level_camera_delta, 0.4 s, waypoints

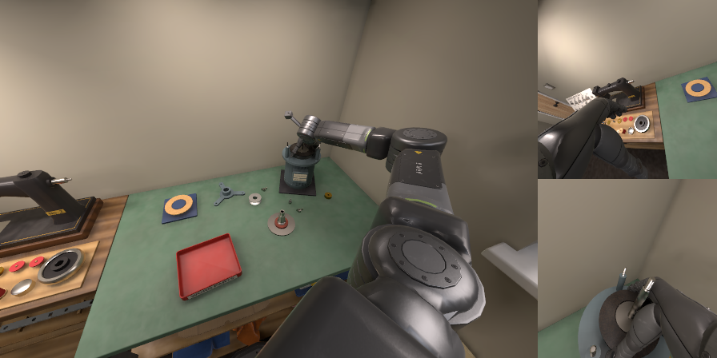R 147 452 735, -26 92 29, 65 -6 76, 96, tips 16 -17 120, 21 105 124, 4 100 125, -12 100 121, -27 96 107. L -477 232 197, 0 100 0, 69 0 -72, 96, tips 15 12 123, 21 -106 124, 4 -106 125, -13 -107 122, -28 -104 102. Base. Head -44 40. Camera 650, 0 65 76, 100 -1 0

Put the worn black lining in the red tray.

R502492500500500501494t498503501i500497501m500498500r499498501l500502499 L500500500 B500500500
